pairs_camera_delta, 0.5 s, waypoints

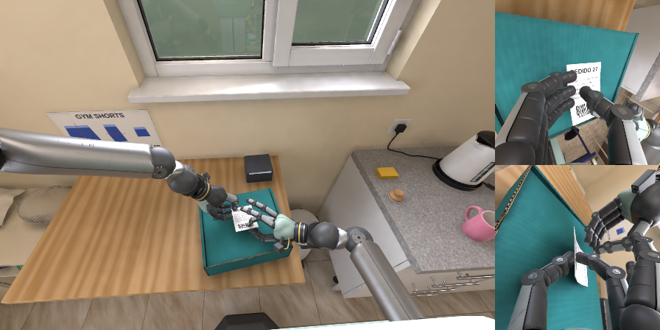R 10 200 672, -92 -1 39, -13 -93 -34, 0, tips 0 -10 143, 23 78 145, 0 3 143, -23 81 144. L -58 152 699, 48 50 72, 85 -47 -24, 4, tips 0 12 145, 23 -10 147, 0 -10 147, -23 -10 146. Base. Camera 770, 0 -66 -75

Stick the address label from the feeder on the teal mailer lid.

R: position x=+1 y=+6 z=+1 rotation rx=-3.7 ry=+1.1 rz=+0.0 thumb thumb_x=+0 thumb_y=+9 thumb_z=-4 index index_x=+0 index_y=+0 index_z=+0 middle middle_x=+0 middle_y=-13 middle_z=-7 ring ring_x=+0 ring_y=+0 ring_z=+0 | L: position x=+11 y=+13 z=+17 rotation rx=+0.1 ry=+0.0 rz=+0.0 grip=+1 thumb thumb_x=+0 thumb_y=+0 thumb_z=+0 index index_x=+0 index_y=+0 index_z=+0 middle middle_x=+0 middle_y=+0 middle_z=+0 ring ring_x=+0 ring_y=+1 ring_z=+0 | base forward=+0 left=+0 turn_left=+0.0
